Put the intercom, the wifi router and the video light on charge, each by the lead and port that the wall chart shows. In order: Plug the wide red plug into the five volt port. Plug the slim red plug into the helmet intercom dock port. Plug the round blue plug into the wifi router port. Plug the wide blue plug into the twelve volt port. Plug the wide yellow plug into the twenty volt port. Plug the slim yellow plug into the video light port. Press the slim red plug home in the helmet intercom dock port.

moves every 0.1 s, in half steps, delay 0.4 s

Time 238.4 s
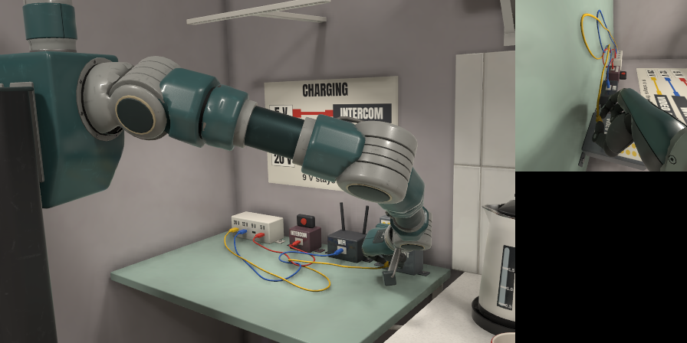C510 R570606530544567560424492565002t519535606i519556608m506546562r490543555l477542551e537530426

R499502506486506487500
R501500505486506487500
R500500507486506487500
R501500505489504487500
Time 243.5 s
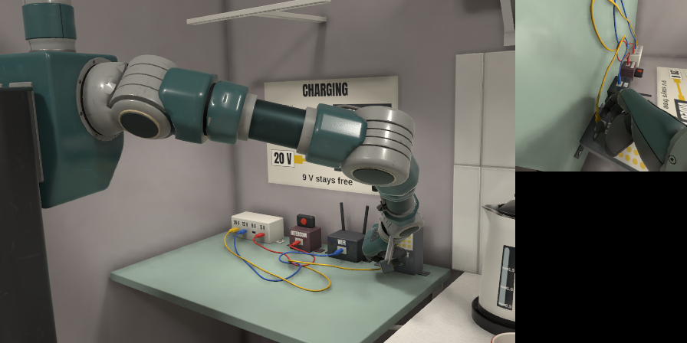C510 R574608533555568549425513565001t518535606i518558609m506546562r490543555l478542551e539526433

R506498506
hold
hold
R506496506505498496500
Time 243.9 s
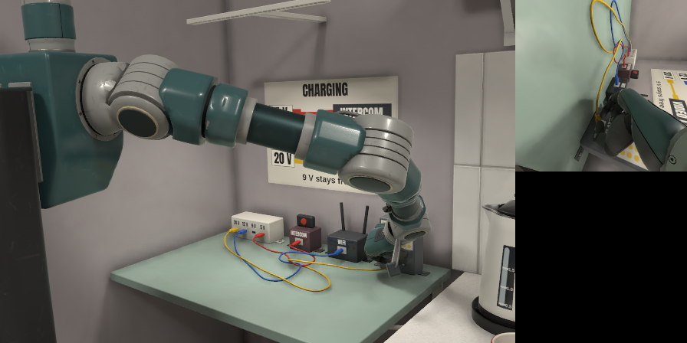C510 R574608533551568553423508563001t519535606i518558608m506546562r490543555l478542551e539529433

R509496505509496493500t500517490
R509496505507498492500
R509496508
R511496509
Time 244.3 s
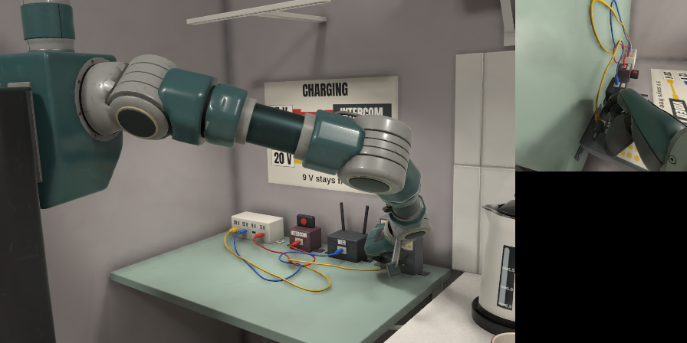C510 R574608533551568553423508563001t519536606i518558608m506546562r490543555l478542551e539529433

R511496509
Rt502512494i503487493
hold
Rt499499503i500499502m500498512r500497511l501497509
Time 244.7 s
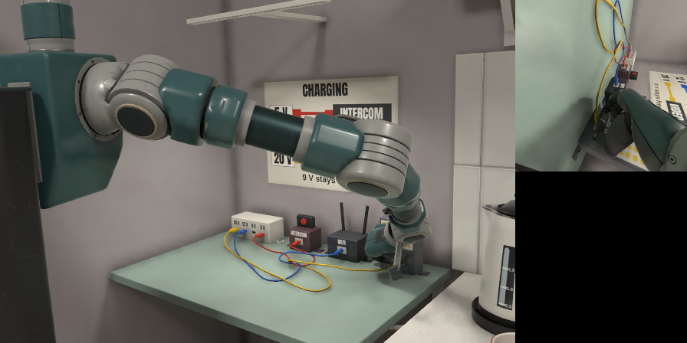C510 R575607534552564557422509562000t519536605i518558608m506546562r490543555l478542551e538530432

Rt499501503
Rt499499501
Rt501507496i502492495m500500501r500501500l500501500
Rt501506496i501492495m500500497r500500497l501500497
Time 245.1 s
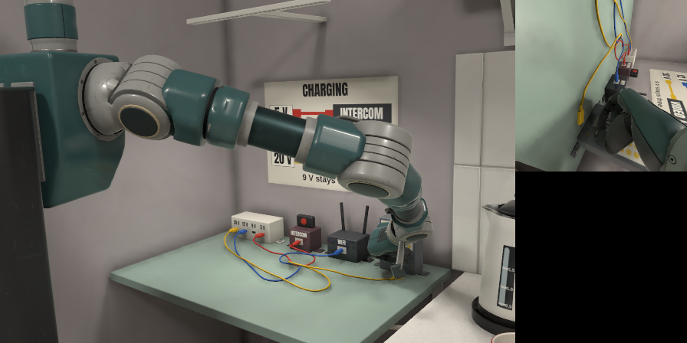C510 R577607535552564557422509562000t518541604i519551606m506546562r490543555l478542551e538530433

Rt500501500i500497499r500500497l501501497
Rm500500497r500500497l501500497
R494496494t500500499i500499499m500500498
R485496482t500496500i500504499m500499500r499500500l500500501
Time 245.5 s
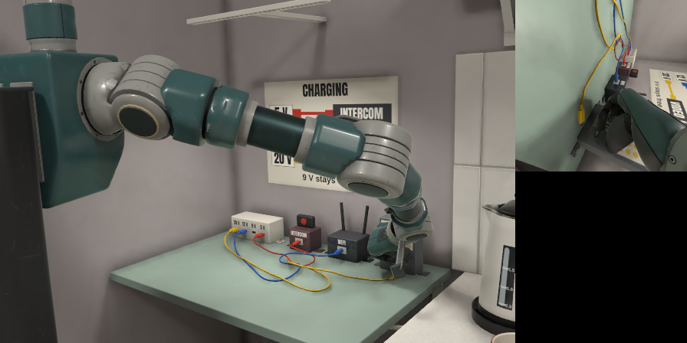C510 R577607535552564557422509562000t518541605i519552608m506543574r490540566l479539559e538530433

R479496469502506501500t500490502i499513500m500500502r500500502l500500502
R480498467504518505500t500487501i498516500m500501503r500500504
R487502474508530507500m500500502r500500502l500500502
R492506482510538511500m500500503r500500502
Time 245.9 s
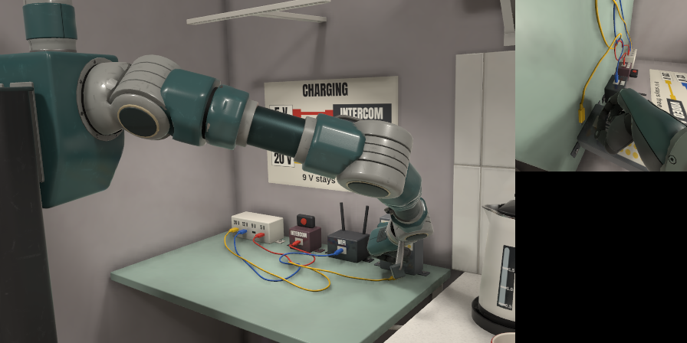C510 R576607535552564557422509562000t517540606i519551608m506543570r490540562l479539555e538530433

R496508484510538511500l500500502
R497506485509534508500i500499500
R497504485506528506500i500499500
R497502489504524505500
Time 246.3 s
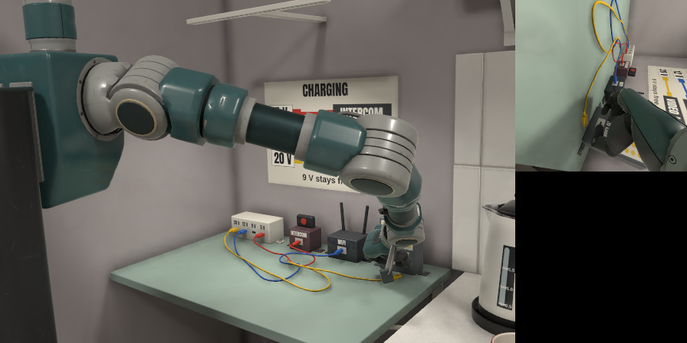C510 R573607529557564552429505570013t517528606i517567608m506544572r490540565l479539558e538528426

R498500492505518503500
R498500496503510502500
hold
hold
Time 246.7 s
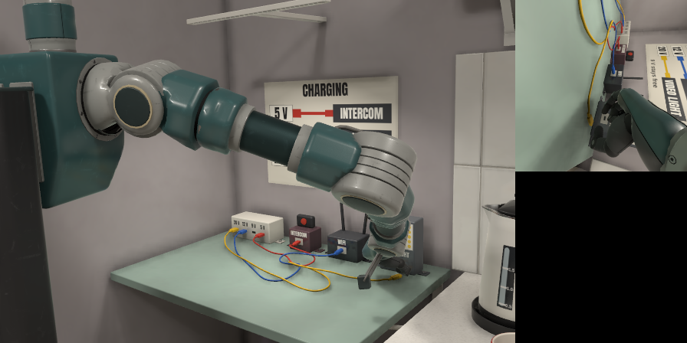C510 R573608526564565542448496585014t517526606i517567608m506543574r490540566l479539559e535534420

hold
R497498498
hold
R497502501
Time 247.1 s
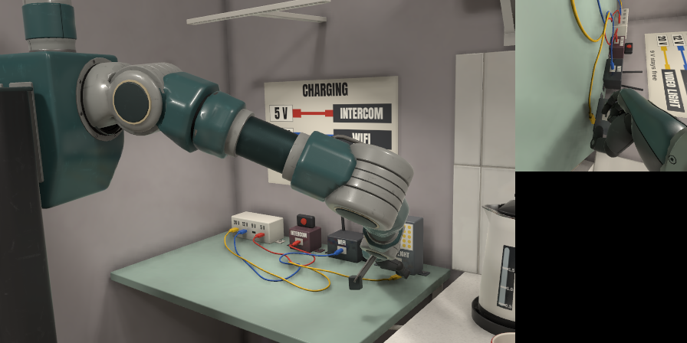C510 R573608525566565538455493589014t517526606i517567608m506543574r490540566l479539560e533537418

R499512506
R498522508498500499500
R497524505
R497518501
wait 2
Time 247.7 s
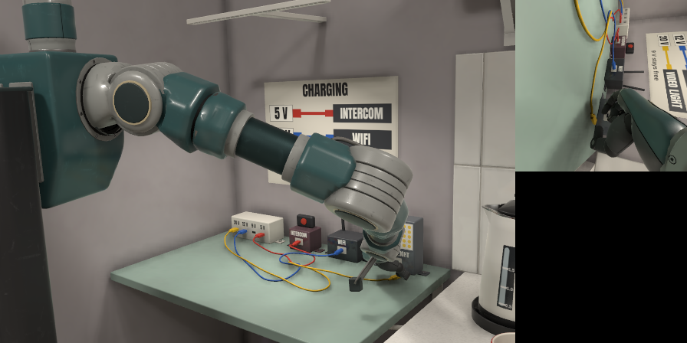C510 R573610526566565538455494589014t517526606i517567608m506543574r490540566l479539560e533538419

hold
hold
R498498499
R500500500
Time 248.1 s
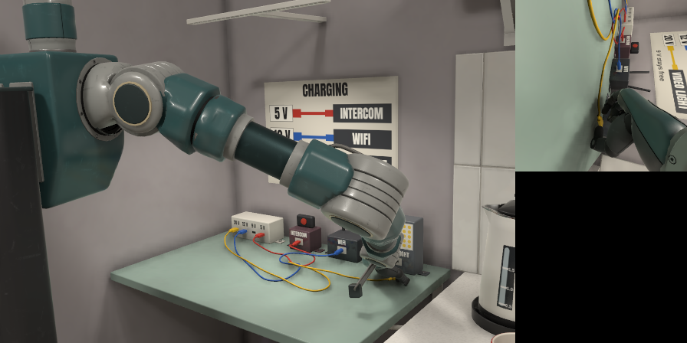C510 R574613527566565537455494589014t517526606i517567608m506543574r490540566l479539560e532541420

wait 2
Rt500501500i500499500
Rt501505500i501495500
hold
R497498498i501495500
Ri500495500
Rt500502500i500495500
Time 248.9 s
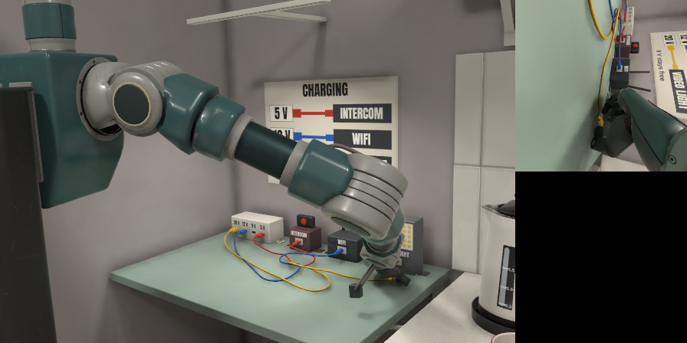C510 R574614527566565537455495589014t517526606i517567608m506543574r490540566l479539560e532541421

Rt500502500i500495500
Rt501503500i501495500
Ri500500499
R498500499t501501499i501498498m500500499
